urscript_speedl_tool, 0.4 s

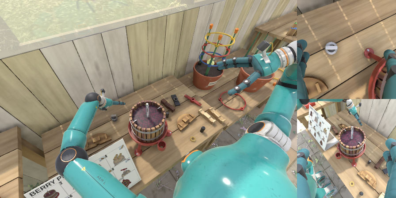R 282 340 398, -84 54 7, 8 0 100, 126, tips 0 -75 146, 12 74 147, -12 74 147. L -242 706 561, 14 85 51, 98 -18 4, 126, tips 0 75 145, 12 -74 147, -12 -74 147. Base. Camera 905, -1 75 66, 100 1 0

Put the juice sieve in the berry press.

speedl(in_tool([0.000, 0.000, 0.000, 0.00, 0.00, 0.00]), a=5) # right
rq_move(0) # right
set_thumb([0.000, 0.000, 0.000]) # right
set_index([0.000, 0.000, 0.000]) # right
set_middle([0.000, 0.000, 0.000]) # right
speedl(in_tool([0.048, -0.048, -0.007, 0.38, -0.04, 0.24]), a=5) # left
rq_move(0) # left
set_thumb([0.000, 0.000, 0.000]) # left
set_index([0.000, 0.000, 0.000]) # left
set_middle([0.000, 0.000, 0.000]) # left
set_base([0.000, 0.000, 0.000])
